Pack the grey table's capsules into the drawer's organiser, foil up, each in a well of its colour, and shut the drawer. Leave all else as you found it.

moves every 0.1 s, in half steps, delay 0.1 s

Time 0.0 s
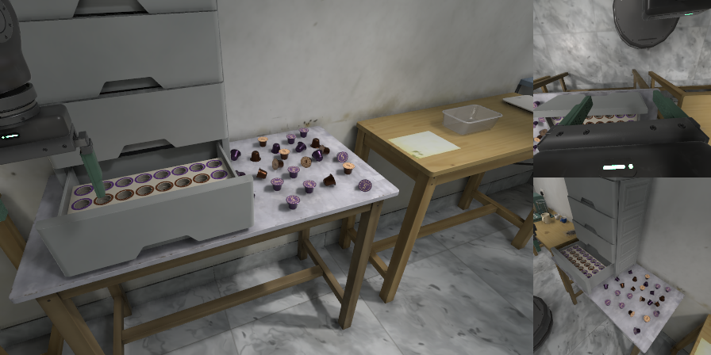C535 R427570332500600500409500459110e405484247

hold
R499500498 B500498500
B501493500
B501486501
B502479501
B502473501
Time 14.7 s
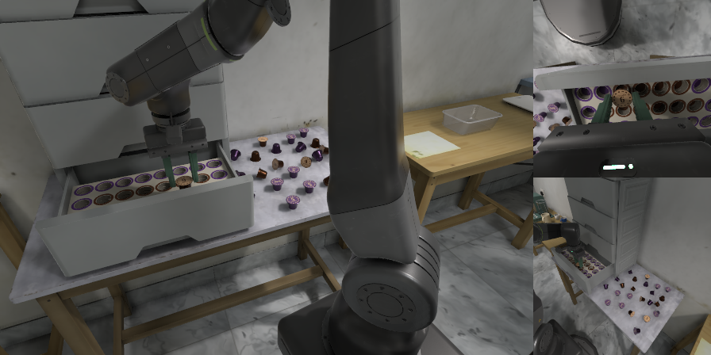C535 R457598384499600500407500463037e518488335

hold
hold
R499512502499502497500
R498524504
R498528504
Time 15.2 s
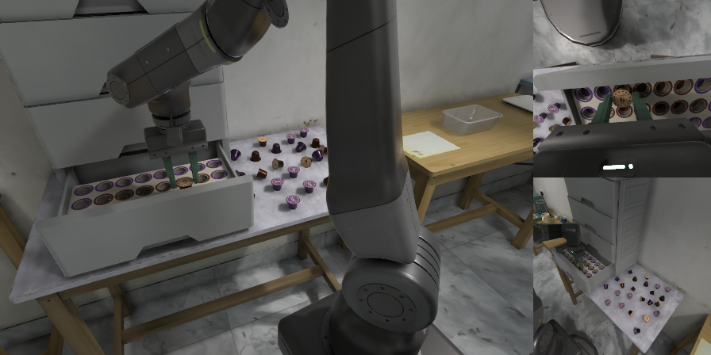C535 R457600385501600500407501464037e515489336

R500524500
R501516498
R501508498500500500508
R503504499
hold
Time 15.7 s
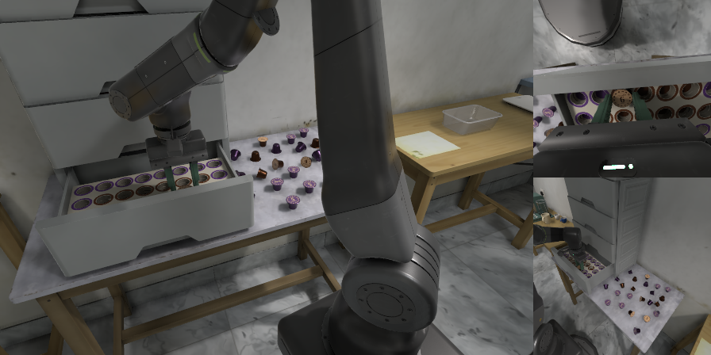C535 R457605385501600500407501464037e513490338

hold
hold
hold
R507476504499502502500
R516454508500508504500
R542452523497520510500
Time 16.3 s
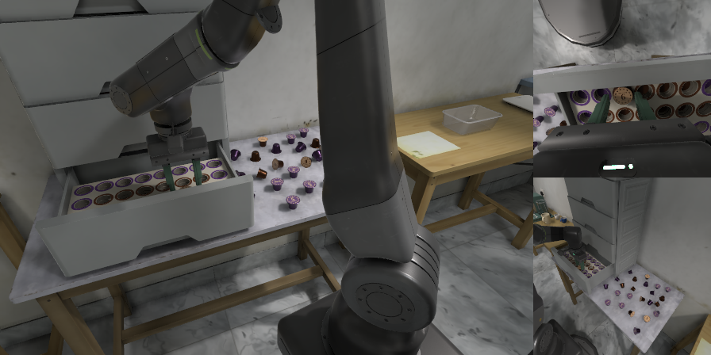C535 R458600386499600500406499466045e517489336

R568466539492534514500
R593484552490544519500
R606498557487552520500
R609508558484554521500
R609514558482554520500
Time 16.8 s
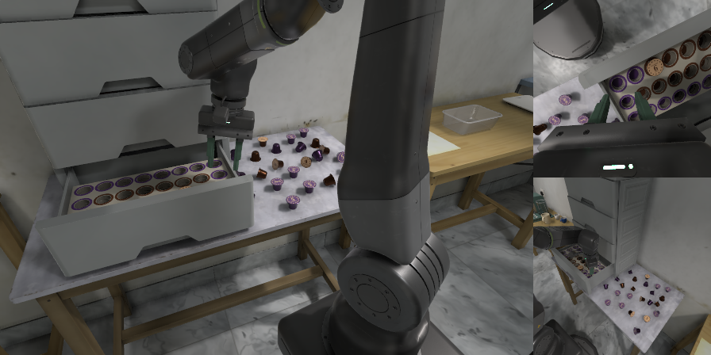C535 R482596399480598493402481508045e532486337

R609518558479554518500
R609524556477554517500
R606528557474552518500
R606530557473550517500
R606534557468550517500
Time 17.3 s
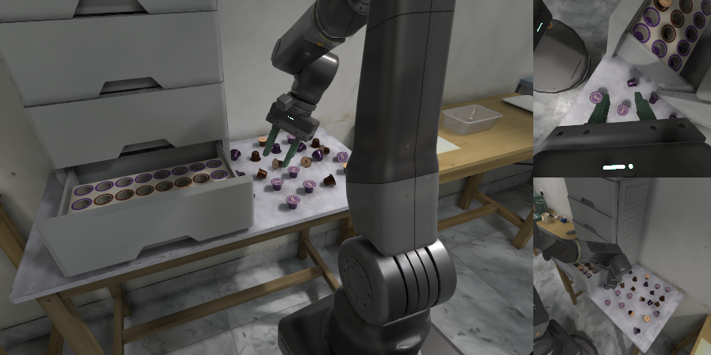C535 R509602413460591487421472554045e537487348

R605538554466548516500
R603542553464548517500
R600544551462546516500
R591544546466538513500
R575542538469532511500
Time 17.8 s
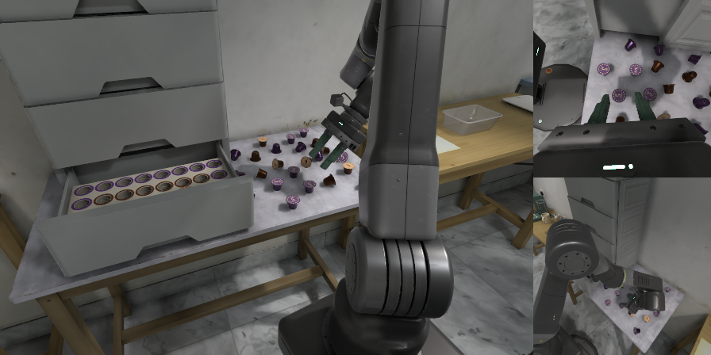C535 R537613428439577481457488590045e551498375

R550540525477522508500
R529536513486512504500
R513522505495506502500
hold
hold
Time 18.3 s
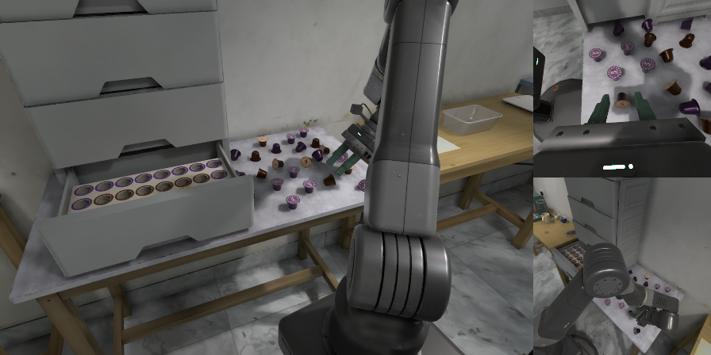C535 R548622434431570480472500596045e562510390

hold
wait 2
R497498496
R496498495
hold
hold
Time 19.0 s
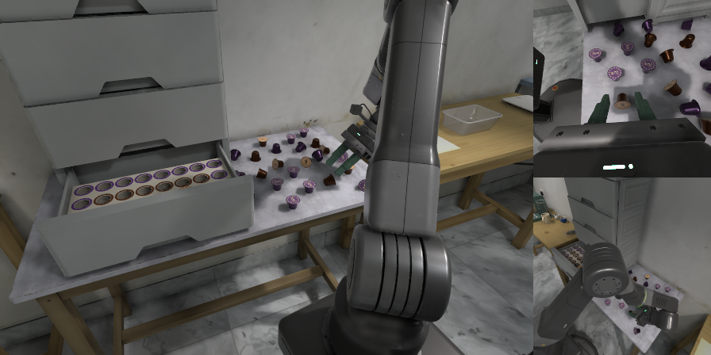C535 R547622434432570480471500596045e561510390

hold
R503516499501504498500
R507534499499506497500
R505538498
R501532498500502500500
R499522497
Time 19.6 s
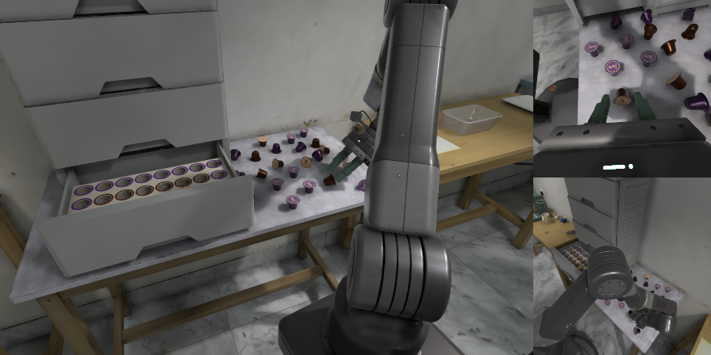C535 R548628434432571481474500597045e563512392

R499514497
hold
hold
R499498497501500498490
hold
